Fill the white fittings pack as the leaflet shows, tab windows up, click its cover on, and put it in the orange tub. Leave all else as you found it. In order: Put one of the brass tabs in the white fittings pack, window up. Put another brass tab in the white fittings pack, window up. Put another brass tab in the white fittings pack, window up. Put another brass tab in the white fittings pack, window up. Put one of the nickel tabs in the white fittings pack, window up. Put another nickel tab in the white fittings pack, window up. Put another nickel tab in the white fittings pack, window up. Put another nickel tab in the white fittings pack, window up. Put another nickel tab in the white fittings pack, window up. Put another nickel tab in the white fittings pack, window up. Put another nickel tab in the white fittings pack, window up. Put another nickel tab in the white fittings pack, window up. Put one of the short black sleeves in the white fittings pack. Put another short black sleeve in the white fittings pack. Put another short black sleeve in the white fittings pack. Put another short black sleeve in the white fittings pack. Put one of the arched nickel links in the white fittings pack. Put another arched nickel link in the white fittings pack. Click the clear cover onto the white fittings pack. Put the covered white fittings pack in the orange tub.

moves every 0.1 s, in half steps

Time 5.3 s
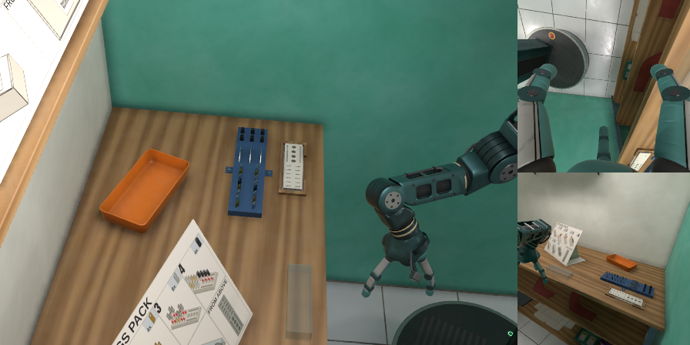C545 R595802474500600500410500543148t500416653i573542653m427542653e640733502

hold
R493500504499498503500t500506500i495497500m505497500
R483498512499496509500t500512500i490494500m510494500
R462496527499492515500t500511500i490494500m510494500
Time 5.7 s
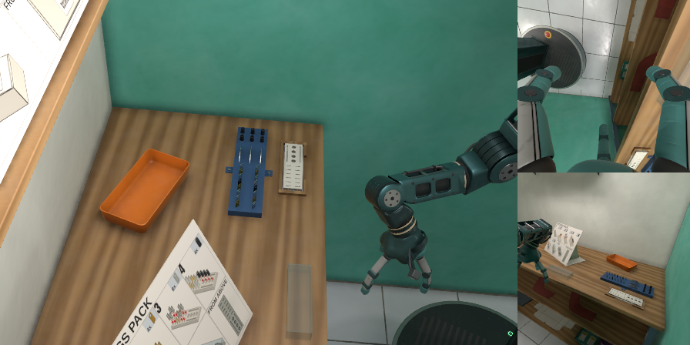C545 R593802474497600499409498542139t500422653i568539653m432539653e640733503

R445494543497486524500t500509500i491495500m509495500
R428492563500478532500t500506500i491495500m509495500
R423492586502470539500t500505500i491495500m509495500
R426488602507464540500t500505500i491495500m509495500
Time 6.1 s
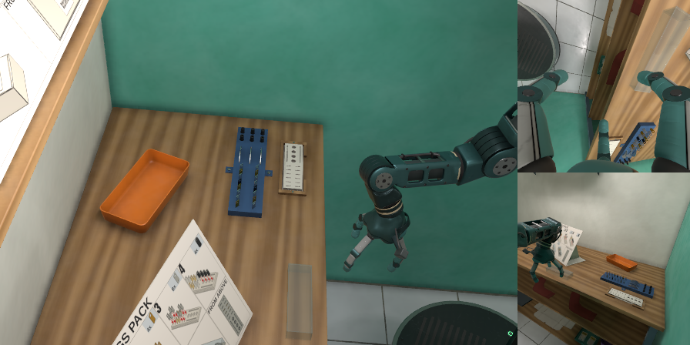C545 R579801487477597497406479528115t500432653i556532653m444532653e640733507

R440488614512462536500t500507500i491495500m509495500
R458490623518458530500t500508500i491495500m509495500
R477492629523456524500t500508500i490494500m510494500
R497492629526454517500t500508500i490494500m510494500
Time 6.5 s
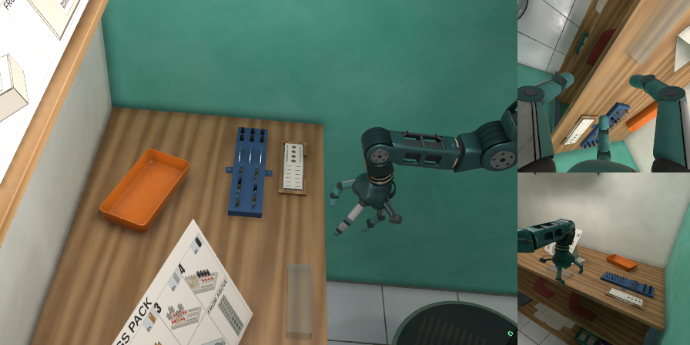C545 R569798515456590496410456493090t500442653i544525653m456525653e643736515

R516496629528454510500t500508500i490494500m510494500
R536498625530456501500t500508500i490494500m510494500
R551500620530458495500t500508500i489494500m511494500
R568504613529460486500t500511500i489494500m511494500
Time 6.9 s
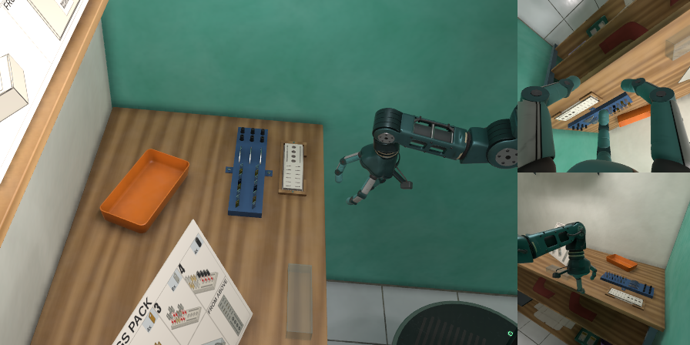C545 R577798540457590500419461457064t500452653i532518653m468518653e651738520

R580506604529462480500t500512500i489493500m511493500
R583506589524468477500t500513500i489493500m511493500
R577504570520474479500t500513499i488493499m512493499
R564504549515482481500t500513499i488493499m512493499
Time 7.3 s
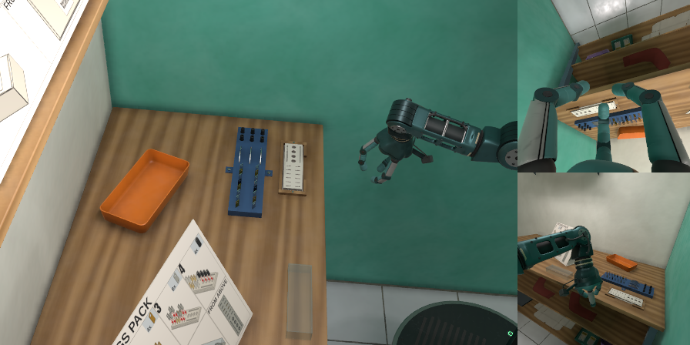C545 R593799557471595506426481435033t500468653i519511653m481511653e659741522

R546504531510490486500t500513500i495497500m505497500
R526502517506496492500t500512500i496497500m505497500
Rt500512500i497498500m503498500
Rt500503498i493496497m507496497
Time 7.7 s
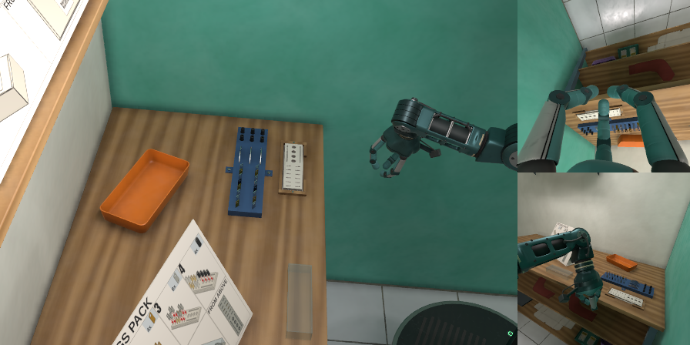C545 R598799560475597508428487432014t500483652i513507653m488507653e662742522

R500500500500500500500t500512493i480489488m519489488
R500500500t500503500i499500500m500500501
Rt500508498i493496496m507496496
Rt500513494i483490487m518490487 B503500501
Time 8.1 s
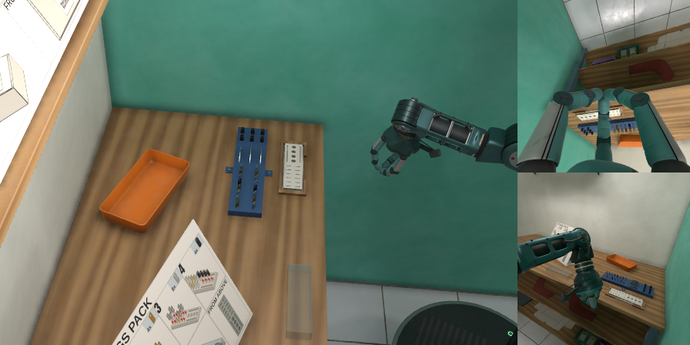C545 R598799560475597508428487432000t500490650i506504650m494504650e662742522

Rt500497502i504502502m496502502 B511500505
Rt500496502i501501501m499501501 B523500511
B535501516
Rt500498502i504502502m496502502 B545501521
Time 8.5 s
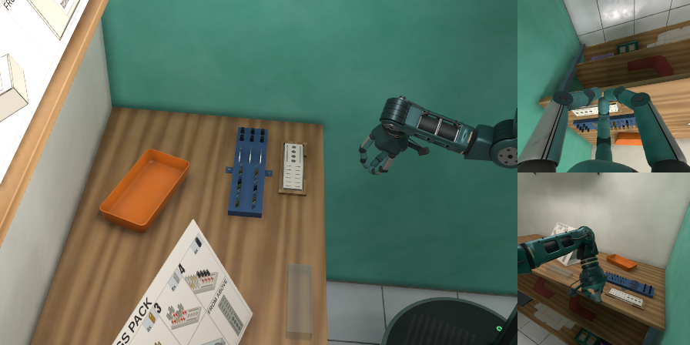C545 R588799561474596507430487430004t500487651i508505651m492505651e654742524

R490504503 B554501524
Rt500500501i503502502 B561501527
B566502531
R500500498 B569502533
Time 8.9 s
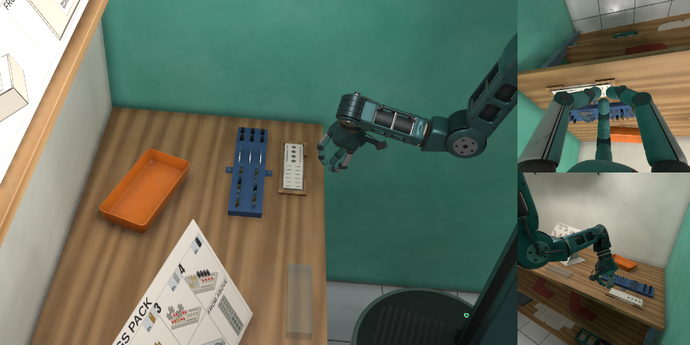C545 R564799562474597505435487425009t500487653i511507653m489507653e631742531

B570502532
B569502530
B566502530
B561502527
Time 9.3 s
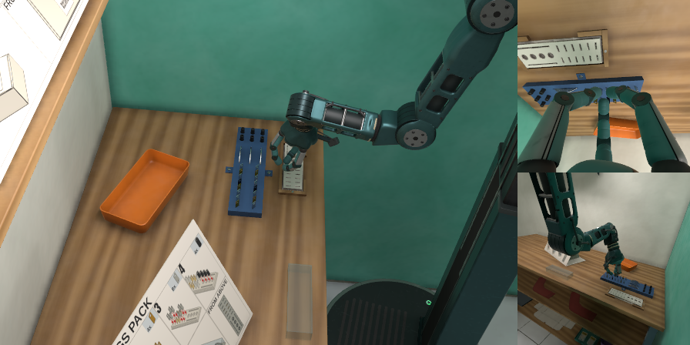C545 R529799560474597503443487419009t500487652i511507653m489507653e603741535

B554501524
B545501520
B534501516
R506498500 B523501511
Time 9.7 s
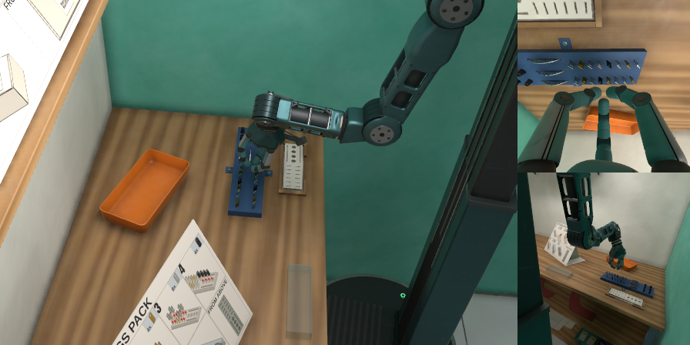C545 R511800558474597501447487416009t500487652i511507653m489507653e584741537

B511500504
hold
hold
hold
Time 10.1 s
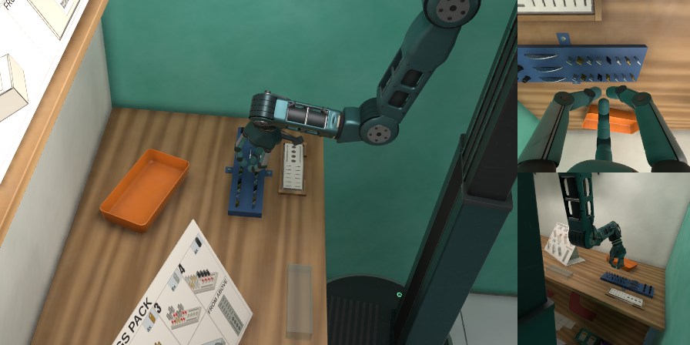C545 R510799558474597501448487416009t500487652i511507653m489507653e581742537

hold
hold
R498508494500478500500
R503516486500454500500
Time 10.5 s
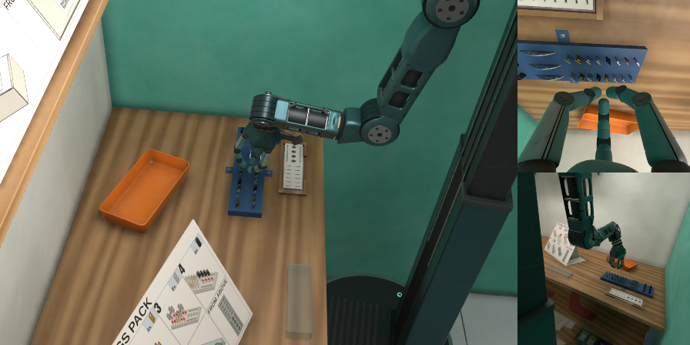C545 R510800557474597499456487411009t500487652i511507653m489507653e582742537

R511530471500440500500
R512540459500438500500
R510550451500436500500
R508550454500434500500
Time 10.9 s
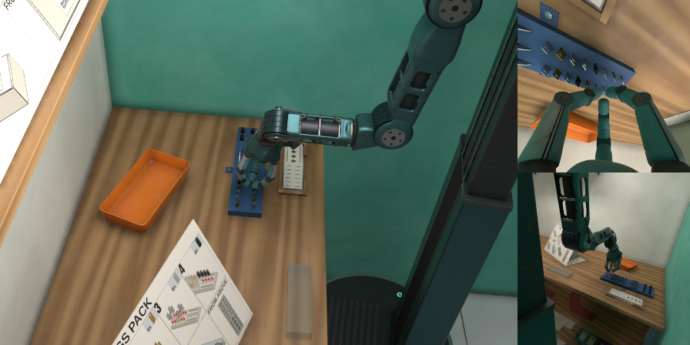C545 R512809548478597488499487401010t500487652i511507653m489507653e589743536

R506540464500436500500
R505526476500444502500
R504512490500464502500
hold
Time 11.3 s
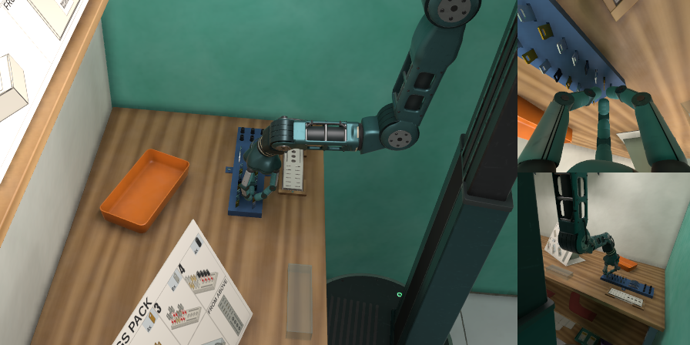C545 R513814544483597481532487406010t500487652i511507653m489507653e593743536

hold
hold
R500508500
R500516498
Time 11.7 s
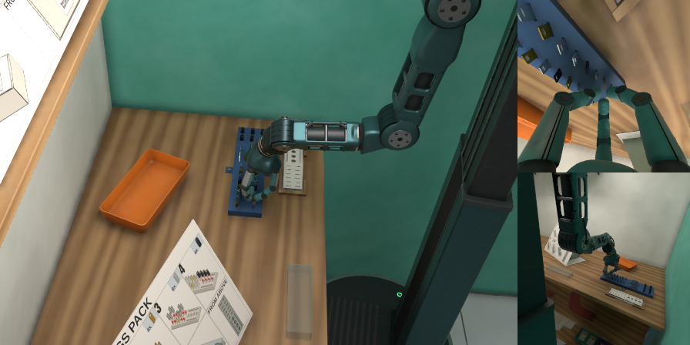C545 R513815544483597481532487406010t500487652i511507653m489507653e593743536

R500516500
R500512500t500503500i497498500m503498500
R500508500t500505500i495497500m505497500
R500504500t500505500
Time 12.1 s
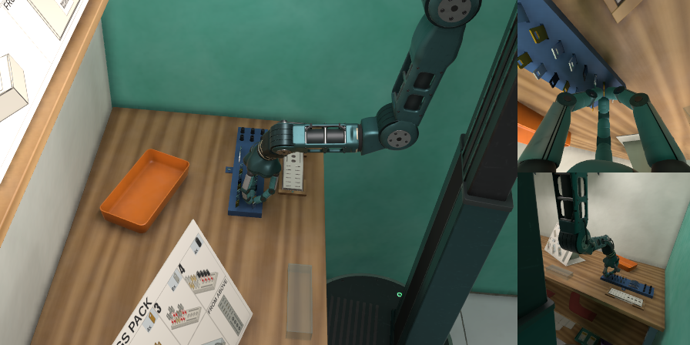C545 R513817544483597481531487406003t500490653i509505653m491505653e592743536

Rt500505500i495497500m505497500
Rt500501499i497498498m502499498
R500500500498500500500t500504497i493496496m506496496
Rt500507496i491495494m509495494
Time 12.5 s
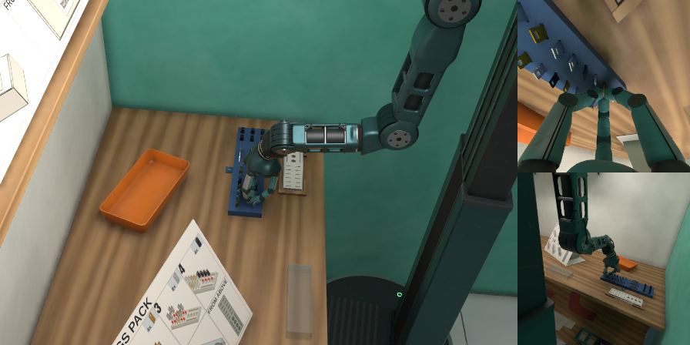C545 R513817544483597481531487406000t500491653i507504653m493504652e592743536

R500492500
R500482500
R500468500500502500500m505497497
R504460502500508500500t500504498i494496497m502499499
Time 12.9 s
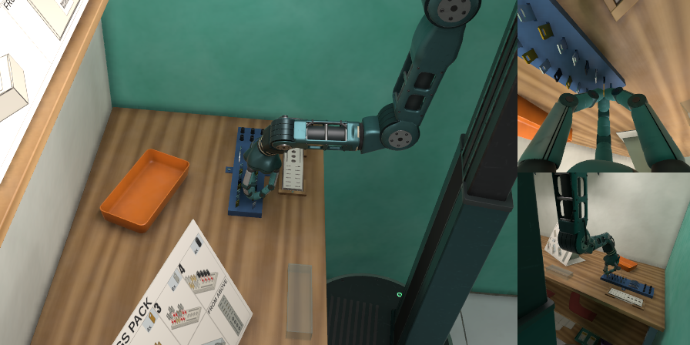C545 R513814544483597481531487406000t500492652i507504652m496502651e593743536

R523464519500528500500
R546474540500550500500
R571486565500558500500i493496496m503498498
R588492580500558498500t500505497i493495495m504498497
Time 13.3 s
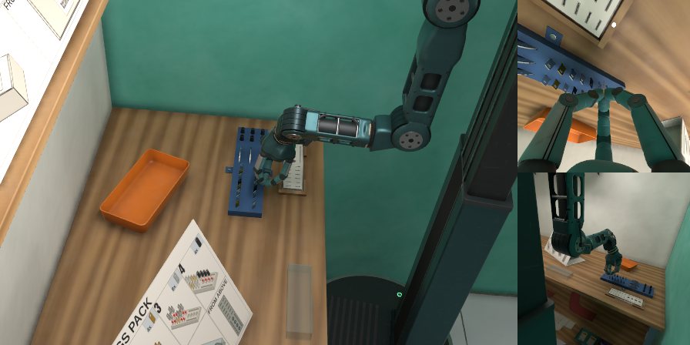C545 R521808551477596486503487401000t500492652i507504653m495503651e600744536

R596500587500556498500t500506497i492494495m505497497
R594506583502558500500i492494495
R577514568502560500500i492494495
R554518549502558498500i492494495
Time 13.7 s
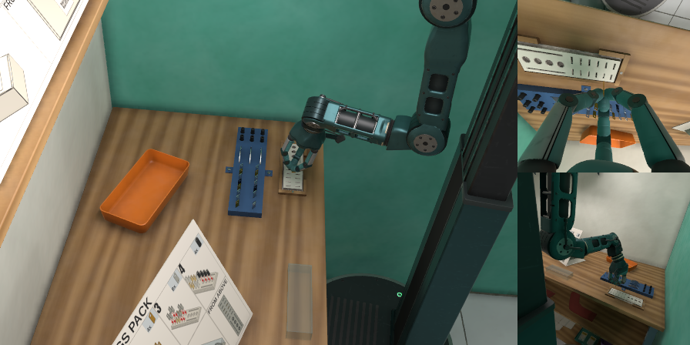C545 R541809569473596498458486410000t500492652i507504652m496503651e610743533

R529530527500538498500i492494495
R508538510i493494495m504498498
R500534500t500504498i495495497m502499499
R500522500i495495497
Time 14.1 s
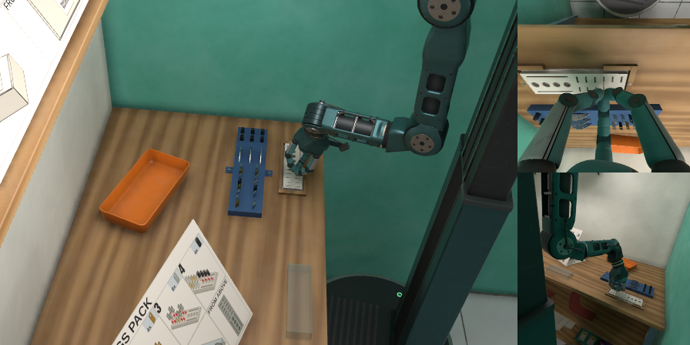C545 R543816571474597500448486415000t500492652i507504652m495503651e609743532

Ri495495497
R500502500i495495496
Ri495495496
Ri495495496
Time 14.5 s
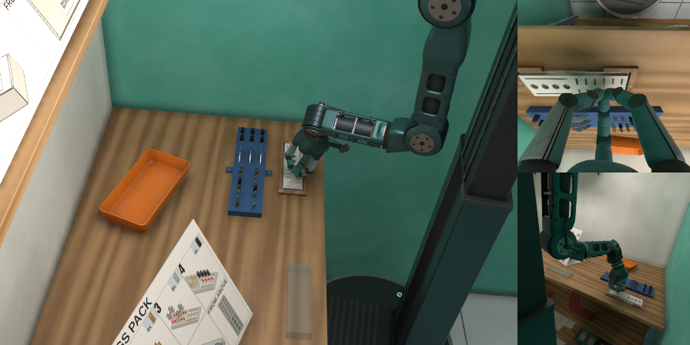C545 R543816571474597500448487415000t500492652i507504652m495503651e609743532

Rt500505498i495495497
R500502500502502500500i495494497
R498504500i495494497
R500506498i494494496
R500506500i494494496
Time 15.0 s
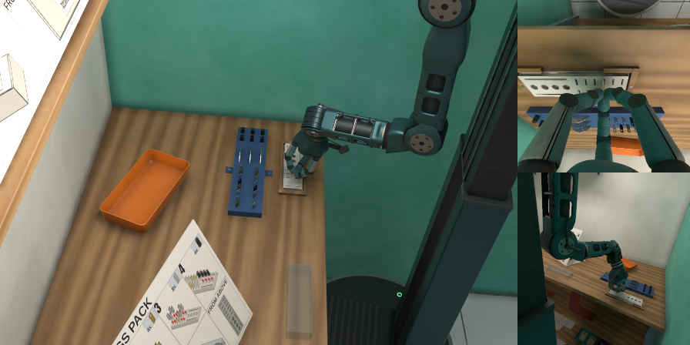C545 R543817571474597502448487416000t500492652i507504653m495503651e609743533

R500508500i494494496m502499499
R500510500i494494496
R500508500i494494496
Ri495494496
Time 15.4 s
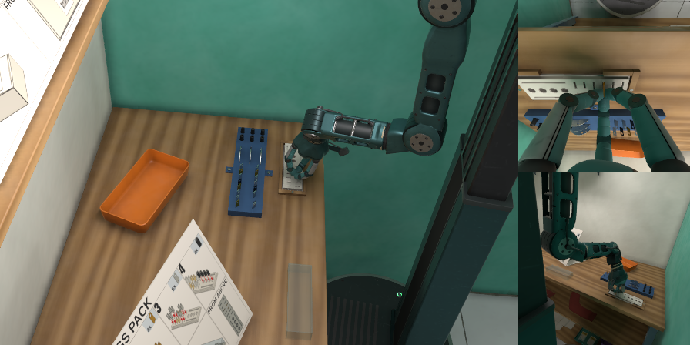C545 R543819571474597502448487416000t500492652i507504653m495503652e608743533

Ri495494496
Ri495494496m501499499
Rt500504498i496495497
R500498500t500501499i499498499m501500500
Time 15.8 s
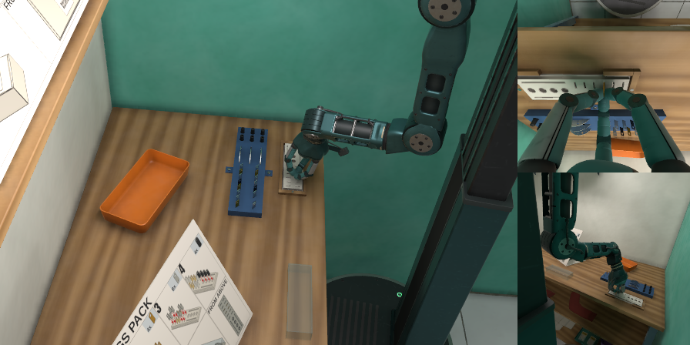C545 R543819571474597502448487416000t500492652i507504652m495503652e608743533

Rt500499500i501500500m499500500
R500498500t500499500i501501500
Rt500498500i502501500m498501500
Rt500498500i502501500m497502500
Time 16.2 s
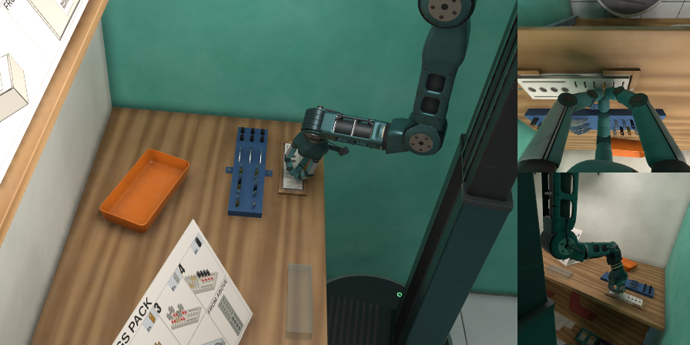C545 R543818571474597502448487416001t500490653i509505653m494503652e608743533

Rt500496500i503502500m496502500
Rt500497500m496502500
R500498500i501501500
R500488500m498501501
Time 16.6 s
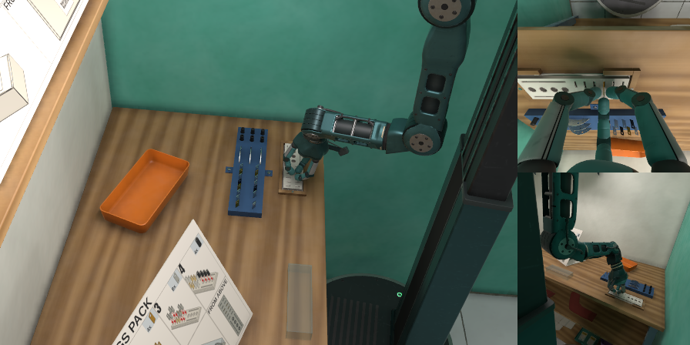C545 R543818571474597502448487416008t500487652i511506653m491505651e608743533

R498478498500496500500
R488472495500482500500
R469472487500466500500
R433480473500452500500
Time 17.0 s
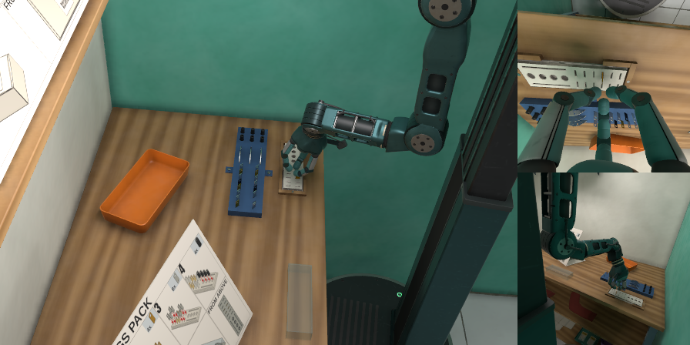C545 R540813570474597499458487410009t500487652i511507653m489506652e609743533

R398488459500444500500
R377496452498444500500
R375500450498446500500
R390502453500450500500
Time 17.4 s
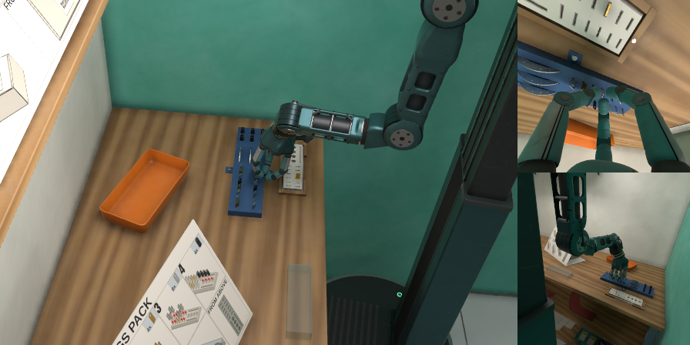C545 R518812561477597488495487401009t500487652i511507653m489506652e594743537

R408504460500452500500
R437506473500456500500
R459506484498460502500
R482506493498474502500
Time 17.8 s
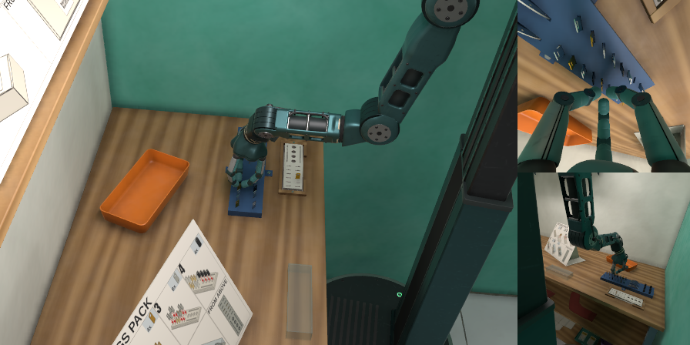C545 R503813554483597482527487405009t500487652i511507653m489506652e582742538

hold
hold
hold
hold
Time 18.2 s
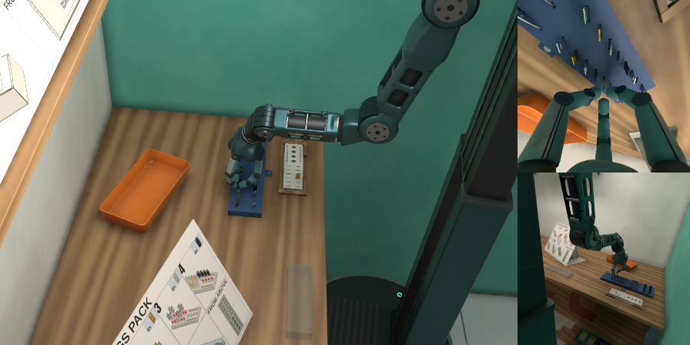C545 R502814554483597481531487406009t500487652i511507653m489506652e582742539

R502508500
R502516502
R500516502
R498512500t500503500i497498500m502499500
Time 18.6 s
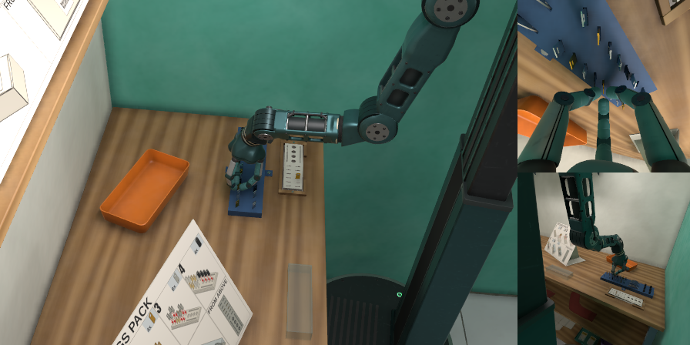C545 R503816554483597481531487406009t500487652i511507653m489506652e581741539

R500508500t500505500i495497500m504498500
R500506500t500505500m504497500
R500502500t500505500i495497500m505497500
Rt500501500i498499499m503498500
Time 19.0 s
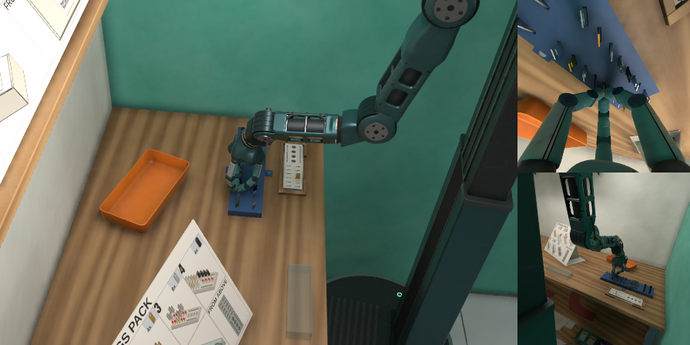C545 R502817554483597481531487406001t500491653i508504654m492504653e581741539

Rt500503498i494497496m504497497
R500500500t500507496i490494493m508495494
R500492500
R500482500
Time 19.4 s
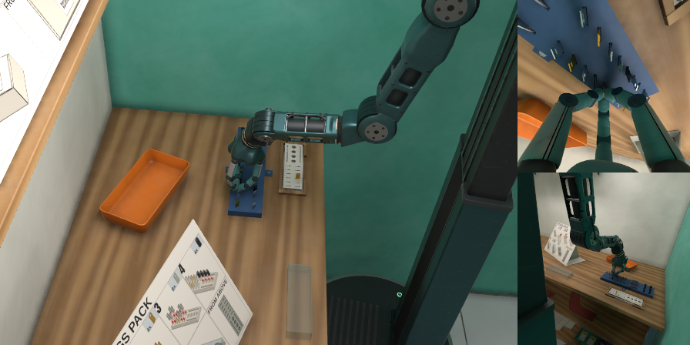C545 R503817554483597481531487406000t500492652i507504653m494504652e581741539

R502466500500504500500i491495495
R508458504500510500500i492495496m503498498
R533462518498530498500t500505498i494496497m502499499
R566474535494550496500t500506497i493495496m503498499
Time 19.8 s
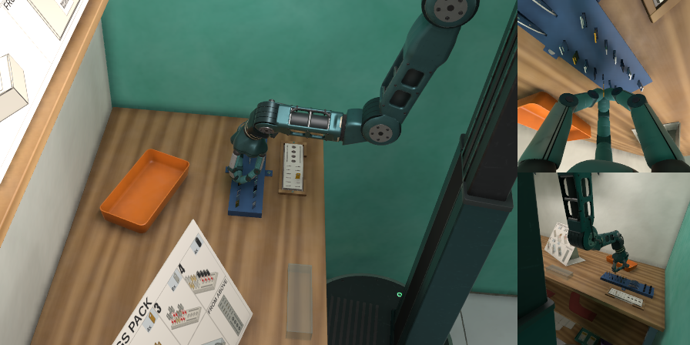C545 R505809555481597482522486403000t500492652i507504653m495503651e584742538

R597486551492558496500i492495495m504498498
R613494560494554496500t500507496i491494494m505497497
R621500564494552496500
R619504562494552496500i491494495
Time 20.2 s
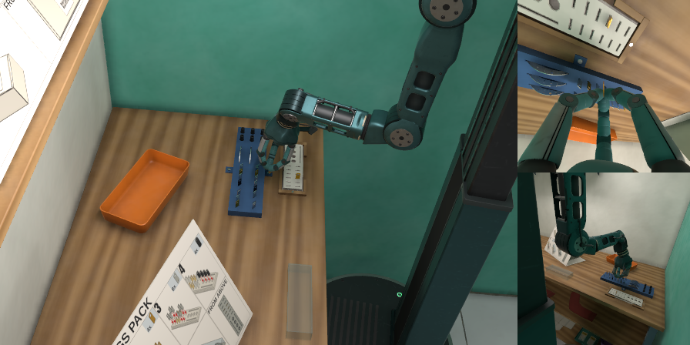C545 R527807567476596485483481403000t500492652i506504652m496503651e599744536

R603512553494558496500i492494495
R578520540496558496500
R543532524498540496500
R516538509498518498500
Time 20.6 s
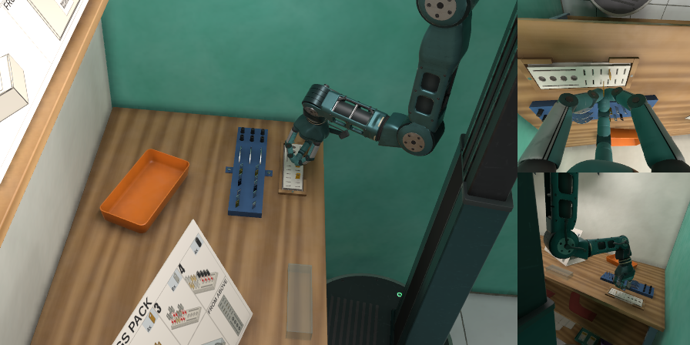C545 R543811576474596491450478416000t500492652i506504653m496503651e606743533

R500534502t500505498i494495497m502499499
R498522502i494495497
R500510502i494495496
Ri494495496
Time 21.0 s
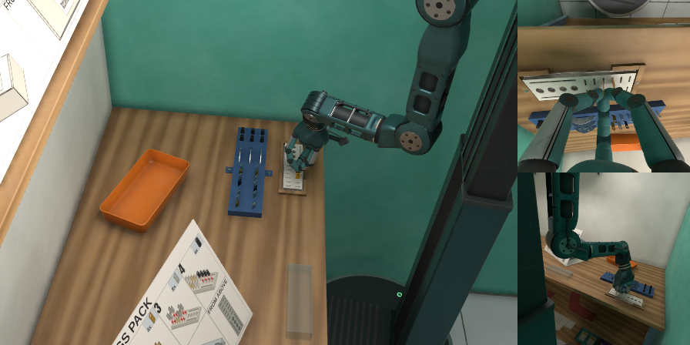C545 R543816576474596491448478417000t500492653i507504653m495503651e605743533

Ri494494496
Ri494495496
Ri494494496
R500502500i494494496
R500504500502502500500i494494496m502499499
R500506500i494494496
